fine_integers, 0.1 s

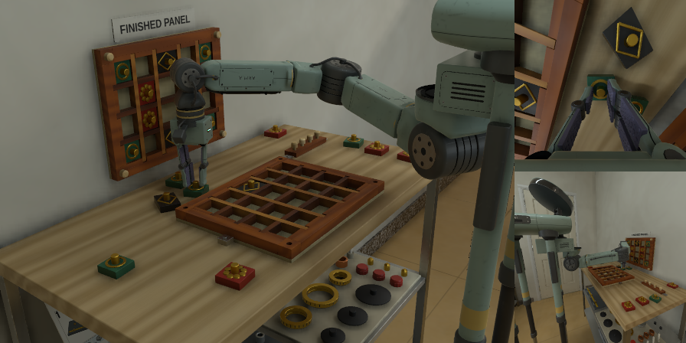R 772 128 41, 0 0 -100, 93 37 0, 24. Base. Camera -95 995 548, 57 -73 -38, -79 -61 -3
77162,12782,4098,-17641,-25952,10,2350,0,0,0

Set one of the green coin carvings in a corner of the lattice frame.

77158,12788,4173,-17647,-25954,-6,50,-25,-3,-1
